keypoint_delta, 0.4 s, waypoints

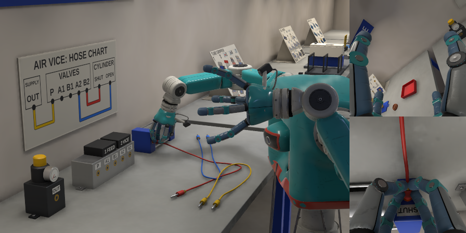R -59 572 1919, -27 96 10, -92 -22 -33, 10, tips 0 -9 120, 10 0 121, 0 15 124, -15 0 124. L 71 238 1048, -97 7 24, 25 4 97, 126, tips 0 73 123, 73 0 123, 0 -73 123, -73 0 123. Base. Camera 623, 0 24 97, 100 0 0

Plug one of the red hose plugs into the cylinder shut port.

R501495498525507509472493491t500481503i519500502m500512499r488500499 L501501499500499500500500500 B500500499
